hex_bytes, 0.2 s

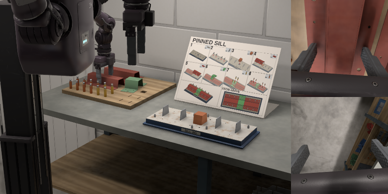R -25 317 1226, 0 100 0, 18 0 98, 110. L -200 704 2252, 0 100 0, 57 0 82, 78. Base. Camera 746, 0 33 94, 100 1 0

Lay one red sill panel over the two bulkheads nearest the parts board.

8008008008008008000008037FE800800800800A81800800800
